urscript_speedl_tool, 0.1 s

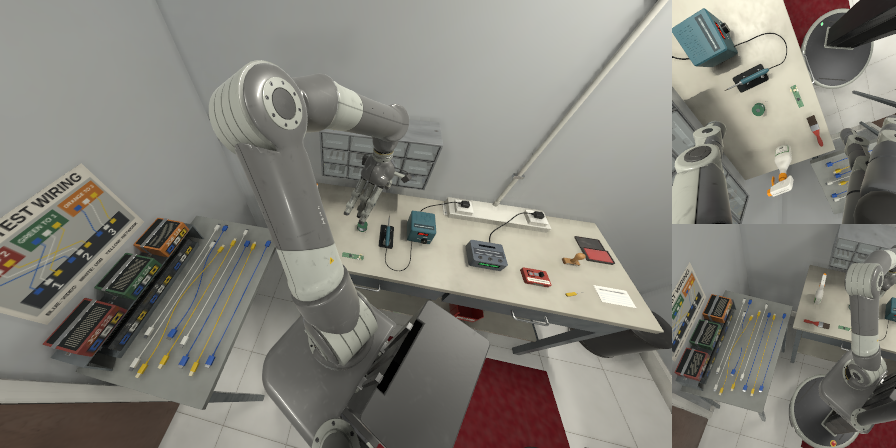R 141 581 574, 0 100 0, -63 0 -78, 152, tips 0 -92 176, 30 125 157, 0 90 178, -30 125 157. Base. Head -50 52. Camera 947, 0 79 62, 100 0 0

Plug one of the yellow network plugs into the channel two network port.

speedl(in_tool([-0.038, 0.065, -0.036, 0.05, 0.08, -0.48]), a=5)
rq_move(28)
set_thumb([0.000, 0.018, 0.002])
set_index([0.000, 0.000, 0.000])
set_middle([0.000, -0.015, 0.001])
set_ring([0.000, 0.000, 0.000])
set_base([0.000, 0.000, 0.00])
set_head([0.00, 0.00])
